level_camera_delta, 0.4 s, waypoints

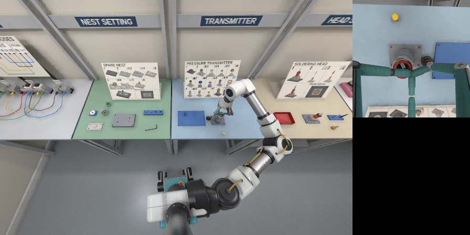R 309 838 440, -2 100 1, -88 -2 48, 0, tips 0 -7 166, 5 3 166, -5 5 167. Base. Camera 1777, 0 90 45, 100 1 0

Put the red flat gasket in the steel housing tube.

R500486500500500500500t500503498i497499498m504495497 B500500500
